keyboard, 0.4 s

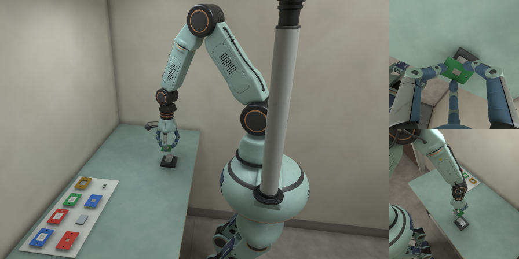R -99 613 994, 0 100 -1, 7 1 100, 40, tips 0 -25 145, 27 13 146, -26 13 146. Base. Camera 739, 2 46 89, 100 -5 0

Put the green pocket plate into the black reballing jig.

> d19 f7 w23 e2 x15
